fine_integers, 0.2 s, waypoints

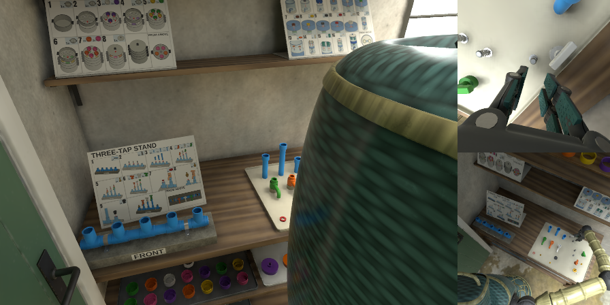R 778 -538 87, 0 0 -100, 98 20 0, 32. Base. Camera -90 328 722, 81 -34 -48, -41 -91 -4
77811,-53768,8714,19887,24284,8,3178,0,0,0

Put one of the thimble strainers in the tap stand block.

77002,-53270,8633,23047,21443,-30,3180,5,0,-3
